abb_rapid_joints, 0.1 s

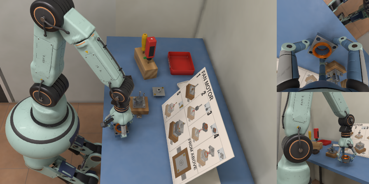R joints 11 -4 138 3 35 -124, 267 -52 48, 0 0 -100, -36 93 0, 62, tips 0 -38 145, 36 18 146, -35 17 146. Torso joints 198. Base. Camera 356 -683 998, -3 67 -74, 99 12 7
MoveAbsJ [10.6,-3.8,138.5,3.4,35.3,-124.1], vmax, fine, tool0;
g_MoveTo 61.8;
Set_thumb [0.0,-38.2,145.5];
Set_index [35.8,17.7,146.4];
Set_middle [-34.5,17.1,146.2];
Set_torso [198.2];
Set_base [0.0,0.0,0.0];

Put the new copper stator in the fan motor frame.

MoveAbsJ [10.6,-4.2,138.2,3.4,36.1,-124.1], vmax, fine, tool0;
g_MoveTo 46.8;
Set_thumb [0.0,-28.1,142.9];
Set_index [14.4,8.6,139.9];
Set_middle [-13.3,8.4,139.8];
